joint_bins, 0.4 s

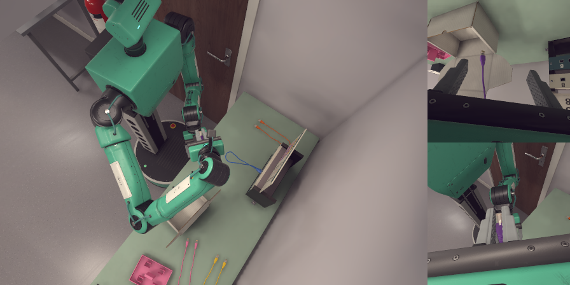R joints 64 37 -32 109 -43 104 -45, 413 -143 598, -58 61 -54, 72 69 0, 10. L joints 7 1 -55 128 -1 -89 10, 381 -113 251, 46 -48 -75, 72 69 0, 90. Torso joints 839. Base. Camera 593 -433 1396, -14 33 -93, 87 49 4

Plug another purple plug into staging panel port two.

128 128 128 128 128 128 128 0 132 131 136 112 157 153 115 93 128 128 128 128
